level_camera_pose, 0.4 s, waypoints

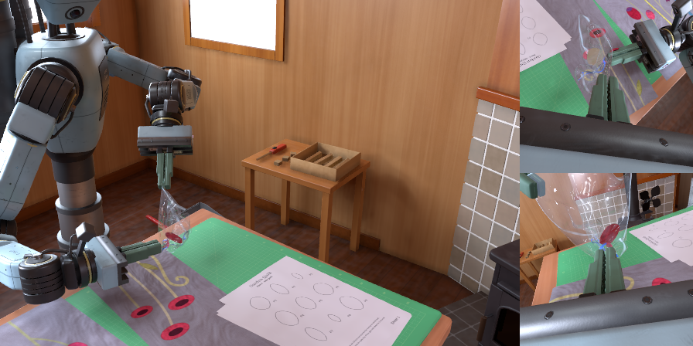R -203 569 892, 82 5 57, 57 0 -82, 2. L -192 476 993, 4 64 -77, -100 1 -5, 2. Camera 661, 0 42 91, 100 -1 0
R449642473582505557557500418002 L452619498504564423400501495002

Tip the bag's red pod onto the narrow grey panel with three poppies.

R447645470574507567567500426000 L450614500501568427400500499000
